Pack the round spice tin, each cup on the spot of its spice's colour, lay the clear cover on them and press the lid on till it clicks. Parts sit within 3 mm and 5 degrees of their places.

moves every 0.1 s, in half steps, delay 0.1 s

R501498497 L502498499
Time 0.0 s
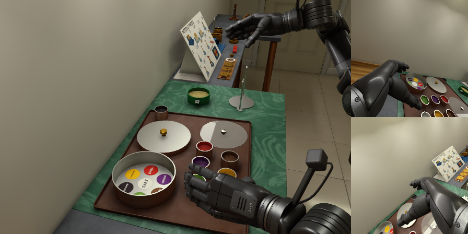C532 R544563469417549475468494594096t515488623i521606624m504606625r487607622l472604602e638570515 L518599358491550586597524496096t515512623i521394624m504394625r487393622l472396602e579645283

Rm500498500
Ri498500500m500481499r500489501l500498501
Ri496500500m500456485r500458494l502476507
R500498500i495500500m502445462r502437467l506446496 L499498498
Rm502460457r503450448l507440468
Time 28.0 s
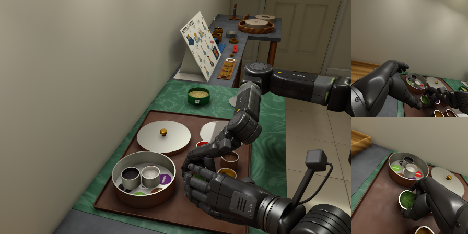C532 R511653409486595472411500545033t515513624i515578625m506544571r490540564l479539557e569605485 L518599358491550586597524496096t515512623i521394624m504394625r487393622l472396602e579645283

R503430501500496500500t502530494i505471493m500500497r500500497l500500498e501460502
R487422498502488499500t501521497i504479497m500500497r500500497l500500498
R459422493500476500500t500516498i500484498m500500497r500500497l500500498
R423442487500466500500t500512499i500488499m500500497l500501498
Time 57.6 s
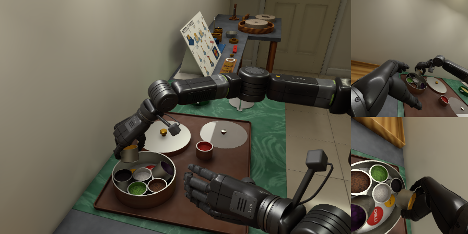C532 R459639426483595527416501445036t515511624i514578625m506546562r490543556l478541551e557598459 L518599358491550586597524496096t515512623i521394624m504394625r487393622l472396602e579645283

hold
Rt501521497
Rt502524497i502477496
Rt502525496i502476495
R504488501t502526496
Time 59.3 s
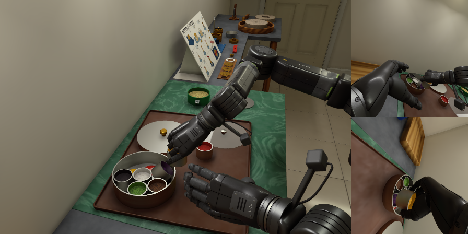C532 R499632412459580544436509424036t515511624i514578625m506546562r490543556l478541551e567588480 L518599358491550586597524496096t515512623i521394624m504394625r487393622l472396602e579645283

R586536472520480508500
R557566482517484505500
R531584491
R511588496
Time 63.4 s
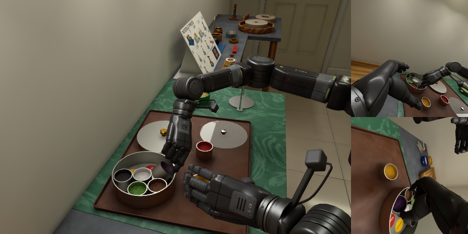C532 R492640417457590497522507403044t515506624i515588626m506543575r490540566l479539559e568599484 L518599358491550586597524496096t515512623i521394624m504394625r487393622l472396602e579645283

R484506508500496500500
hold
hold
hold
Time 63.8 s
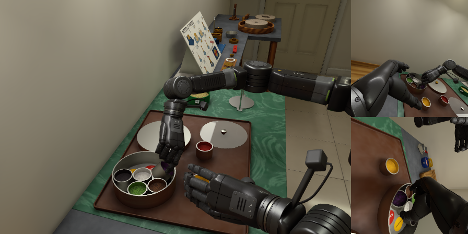C532 R488641419458591494527506404044t515506624i515588626m506543575r490540566l479539559e566601480 L518599358491550586597524496096t515512623i521394624m504394625r487393622l472396602e579645283

hold
R501510502t500502500i500498500
R501522502t501508500i501492500m500500499
R501534502t500501500i500499500
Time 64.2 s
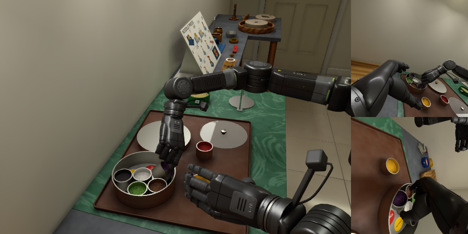C532 R488642419458591494527506404043t515507624i515586626m506543575r490540566l479539559e566601480 L518599358491550586597524496096t515512623i521394624m504394625r487393622l472396602e579645283

R503532501t500499500i500501500
R503526501e500508500
R503518501m500500501
R503510501
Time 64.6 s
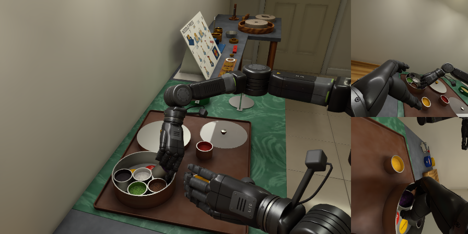C532 R487649419458591494527506404041t515508624i515585626m506543574r490540566l479539559e566604480 L518599358491550586597524496096t515512623i521394624m504394625r487393622l472396602e579645283

R503504501500502500500
hold
hold
hold
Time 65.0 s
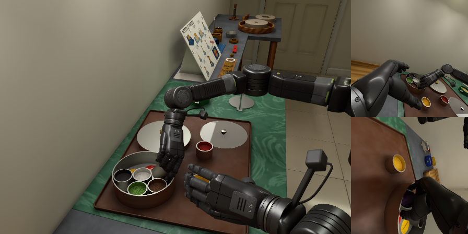C532 R488650419458591495526506404041t515508624i515585626m506543575r490540566l479539559e566604480 L518599358491550586597524496096t515512623i521394624m504394625r487393622l472396602e579645283

R502496499t500504500i500496500
hold
Rt500504500i500496500
Rt500504500i500495500
Rt501506500i501493500m500500499
Rt502525496i503475495m500500497r500501498l500500498
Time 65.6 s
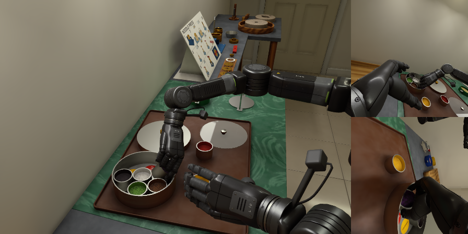C532 R487650419458591495526506404036t515511625i515582626m506543575r490540566l479539559e566604480 L518599358491550586597524496096t515512623i521394624m504394625r487393622l472396602e579645283

Rt504541489i505461488r500500497l501500497
Rt504546485i505457484m500500497r500500497
Ri505458485m500500497r500500497l501501497
Rt504539489i503462488m500500497r500500497
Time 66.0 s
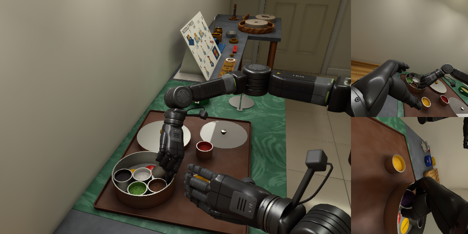C532 R487649419458590495526506404033t515514624i517579625m506543571r490540563l479539557e566604480 L518599358491550586597524496096t515512623i521394624m504394625r487393622l472396602e579645283

Rt504532492i503467491m500500497r500500497l500501498
Rt502524495i502475495m500500497r500501497l500500498
Rt503517497i498482497m500500497l500500498
Rt502513498i499487498m500500497r500501497l500501498
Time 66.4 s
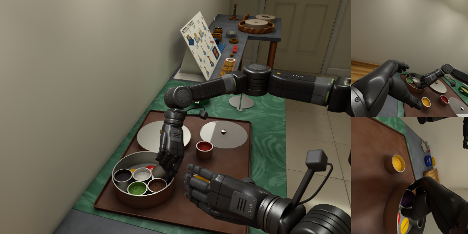C532 R487649419458591495526506404033t514513625i517579625m506544567r490540560l479540554e566604480 L518599358491550586597524496096t515512623i521394624m504394625r487393622l472396602e579645283

R503492501t502510499i501490499m500500497l500501498
R503484501t501509500i501492500m500501498r500501498
R500468500t500513499i501488499r500502499
R500454500t500521497i502481497
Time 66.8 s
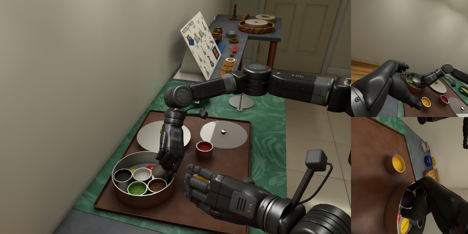C532 R488649419458591495526506404035t516512624i515580625m506544564r490541557l478541551e566604480 L518599358491550586597524496096t515512623i521394624m504394625r487393622l472396602e579645283

R500444500t501529494i503471493
R500440500l500501500
R502444499i503473494
R502452499t501525495i504476495m500501499
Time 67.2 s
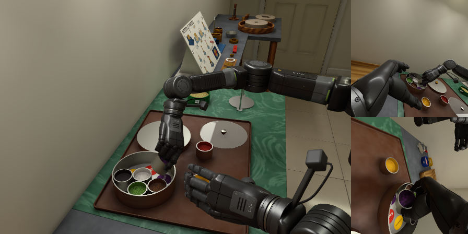C532 R487640419458591495526506404034t516513624i514579625m506544564r490543556l478541551e566600480 L518599358491550586597524496096t515512623i521394624m504394625r487393622l472396602e579645283

R504468501t500522496i504478496
R503482501t499519497i503481497e499486498
Rt499517498i502483498
Rt500517498
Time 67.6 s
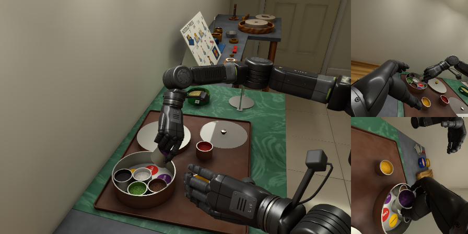C532 R487633419458591494526506404034t515513624i515579625m506545563r490543556l478542551e565597479 L518599358491550586597524496096t515512623i521394624m504394625r487393622l472396602e579645283

hold
Rt501520497i502481497
Rt501521497i502480497
hold
R502498499500502500500
R502498499500506500500
R502498499499512498500
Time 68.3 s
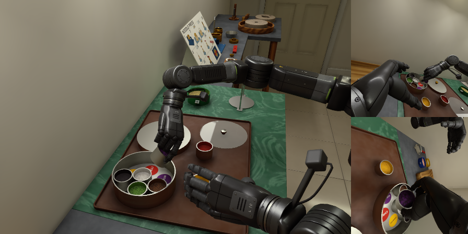C532 R487633419458591495526506404034t515513624i515580626m506545563r490543556l478542551e566596479 L518599358491550586597524496096t515512623i521394624m504394625r487393622l472396602e579645283

R501496502501516496500
R501496502499524492500
R500496500501530491500
R500498500500536489500
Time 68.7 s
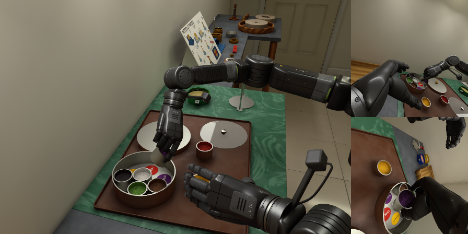C532 R487633419460592499516506401034t515513624i515580626m506545563r490543556l478542551e566595480 L518599358491550586597524496096t515512623i521394624m504394625r487393622l472396602e579645283

R500498500500540489500
R500496500498542488500
R500496500496542489500e502478499
R499498503496542489500
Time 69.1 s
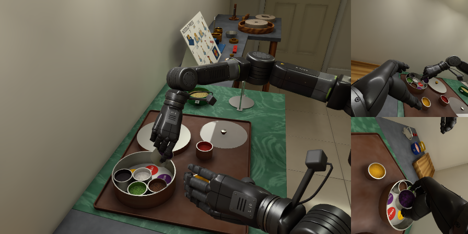C532 R487633419468594508491505401034t515513624i515580626m506545563r490543556l478542551e566593480 L518599358491550586597524496096t515512623i521394624m504394625r487393622l472396602e579645283

R499496503494542489500
R501498502494540489500
R501496502494542489500
R501498502494542489500
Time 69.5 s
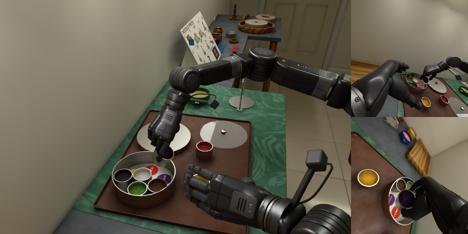C532 R487633420479597512464504407034t515513624i515580626m506545563r490543556l478542551e567589481 L518599358491550586597524496096t515512623i521394624m504394625r487393622l472396602e579645283

R500498500492542490500
R501498502490542491500e501482497
R501496502490542491500
R501498504490542491500
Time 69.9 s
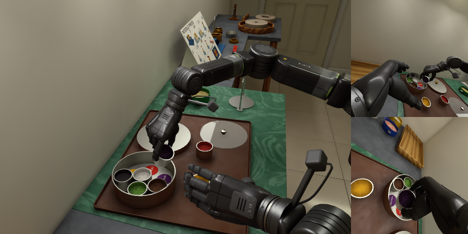C532 R487634420489599512440503420034t515513624i515580626m506545563r490543556l478542551e568586480 L518599358491550586597524496096t515512623i521394624m504394625r487393622l472396602e579645283

R501496502489542493500
R503498501489542493500
R501496504490542495500t502521497
R501498504490542495500e503482497
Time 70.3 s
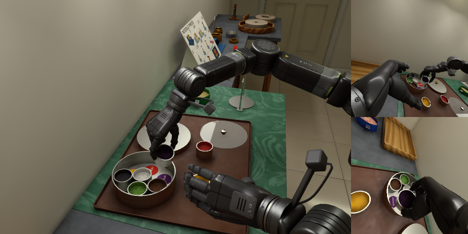C532 R487634420497600507420502440034t515513624i515580626m506545563r490543556l478542551e568584481 L518599358491550586597524496096t515512623i521394624m504394625r487393622l472396602e579645283

R503498503488542496500
R503496501488542496500
R503498503488540496500
R503500503487542498500e503486497
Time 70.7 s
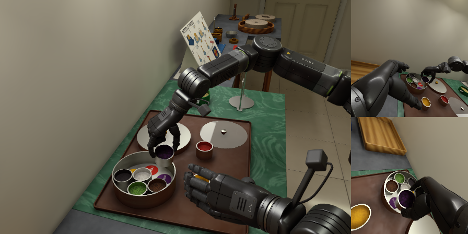C532 R487634421501600500407501464034t515513624i515580626m506545563r490543556l478542551e569580481 L518599358491550586597524496096t515512623i521394624m504394625r487393622l472396602e579645283

R503500503487542498500
R503500501487542500500
R504500501487542500500
R504502501488542502500
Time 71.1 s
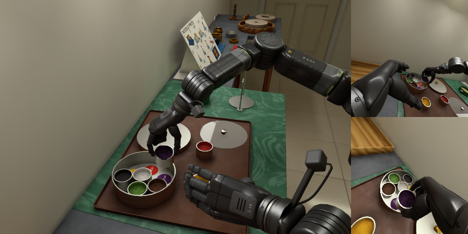C532 R487634421502600491400501490034t515513624i515580626m506545563r490543556l478542551e570578480 L518599358491550586597524496096t515512623i521394624m504394625r487393622l472396602e579645283

R505502502488542502500e500490494
R504502501488542502500
R504502501487542505500
R504500501489542504500
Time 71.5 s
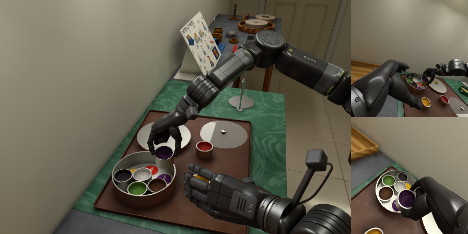C532 R487635421497598483402500518034t515513624i515580626m506545563r490543556l478542551e570576480 L518599358491550586597524496096t515512623i521394624m504394625r487393622l472396602e579645283

R504500501492542503500e493490481
R504500499496542501500
R504502499499542503500
R503500497500542500500
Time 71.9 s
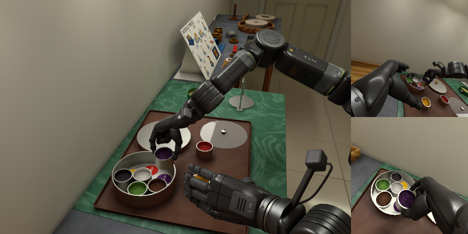C532 R487636420489597480411499545034t515513624i515580626m506545563r490543556l478542551e569575477 L518599358491550586597524496096t515512623i521394624m504394625r487393622l472396602e579645283

R504500499500542500500
R504500499500542500500e483494457
R504502499500542500500
R504502499500542500500
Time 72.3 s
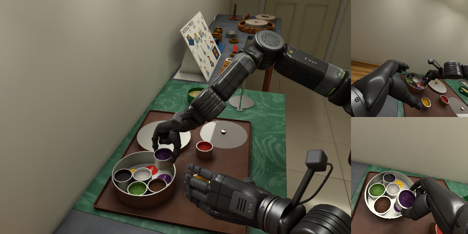C532 R488636420483597483426499568034t515513624i515580626m506545563r490543556l478542551e566574470 L518599358491550586597524496096t515512623i521394624m504394625r487393622l472396602e579645283

R503502497500542500500
R503500497500540500500e485498450
R501500497500540500500
R502500499500538500500
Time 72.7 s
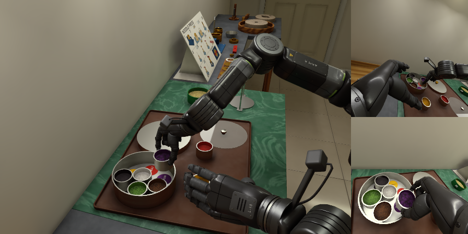C532 R488637420479597488448499585034t515513624i515580626m506545563r490543556l478542551e563574461 L518599358491550586597524496096t515512623i521394624m504394625r487393622l472396602e579645283

R502500499500536500500
R502500499500530500500
R502498499500522500500
R503498501500514500500
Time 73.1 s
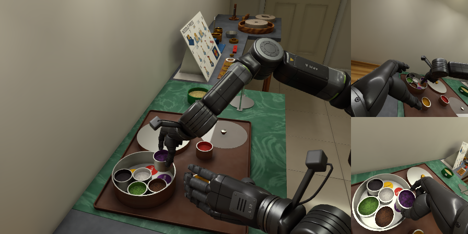C532 R487637419477597494470499595034t515513624i515580626m506545563r490543556l478542551e561575453 L518599358491550586597524496096t515512623i521394624m504394625r487393622l472396602e579645283

R503498501500510500500
hold
hold
hold
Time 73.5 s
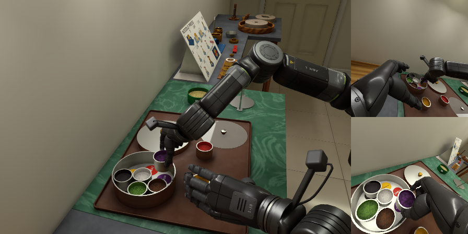C532 R487638419477597496477499597034t515513624i515580626m506545563r490543556l478542551e560576451 L518599358491550586597524496096t515512623i521394624m504394625r487393622l472396602e579645283

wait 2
R501504504498500505500
R502512506495500510500
R503524508494500508500
R504530505
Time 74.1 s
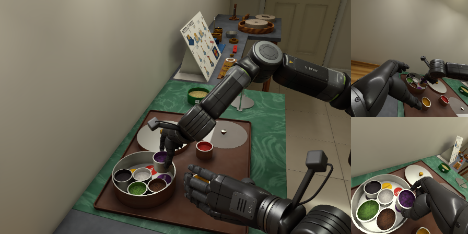C532 R487639419473596494477500597034t515513624i515580626m506545563r490543556l478542551e560576452 L518599358491550586597524496096t515512623i521394624m504394625r487393622l472396602e579645283

R503538503
R503540501
R504540501
R504534501e493532505
